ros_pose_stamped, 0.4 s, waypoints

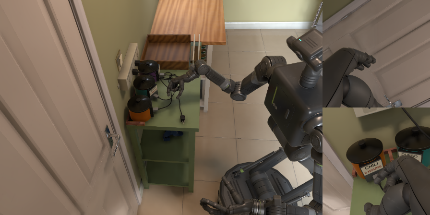R 493 -358 993, 46 60 -65, 78 -62 -3, 24, tips 15 19 124, 15 74 125, 6 43 74, -10 40 66, -22 39 59. L 476 300 1141, 55 -82 16, -83 -56 -2, 96, tips 15 12 123, 21 -106 124, 4 -106 125, -13 -107 122, -28 -104 102. Base. Camera 675 698 2056, -7 -68 -73, -98 18 -7
right_pose: {position: {x: 0.4932, y: -0.3580, z: 0.9926}, orientation: {x: -0.822, y: -0.389, z: -0.370, w: 0.192}}
right_gripper: {position: 0.0243}
right_thumb: {thumb_x: 0.0148, thumb_y: 0.0194, thumb_z: 0.1242}
right_index: {index_x: 0.0154, index_y: 0.0743, index_z: 0.1255}
right_middle: {middle_x: 0.0058, middle_y: 0.0432, middle_z: 0.0743}
right_ring: {ring_x: -0.0099, ring_y: 0.0399, ring_z: 0.0658}
right_little: {little_x: -0.0216, little_y: 0.0395, little_z: 0.0591}
left_pose: {position: {x: 0.4759, y: 0.3000, z: 1.1412}, orientation: {x: 0.568, y: -0.310, z: 0.677, w: 0.350}}
left_gripper: {position: 0.0960}
left_thumb: {thumb_x: 0.0150, thumb_y: 0.0120, thumb_z: 0.1231}
left_index: {index_x: 0.0211, index_y: -0.1056, index_z: 0.1242}
left_middle: {middle_x: 0.0040, middle_y: -0.1062, middle_z: 0.1253}
left_ring: {ring_x: -0.0126, ring_y: -0.1069, ring_z: 0.1215}
left_little: {little_x: -0.0281, little_y: -0.1044, little_z: 0.1022}
base: {forward: 0.0000, left: 0.0000, turn_left: 0.000}

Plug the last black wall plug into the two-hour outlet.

right_pose: {position: {x: 0.4557, y: -0.3123, z: 0.9201}, orientation: {x: -0.691, y: -0.591, z: -0.316, w: 0.271}}
right_gripper: {position: 0.0246}
right_thumb: {thumb_x: 0.0142, thumb_y: 0.0200, thumb_z: 0.1241}
right_index: {index_x: 0.0152, index_y: 0.0743, index_z: 0.1256}
right_middle: {middle_x: 0.0057, middle_y: 0.0433, middle_z: 0.0745}
right_ring: {ring_x: -0.0099, ring_y: 0.0399, ring_z: 0.0659}
right_little: {little_x: -0.0214, little_y: 0.0395, little_z: 0.0591}
left_pose: {position: {x: 0.4757, y: 0.3001, z: 1.1412}, orientation: {x: 0.568, y: -0.310, z: 0.677, w: 0.349}}
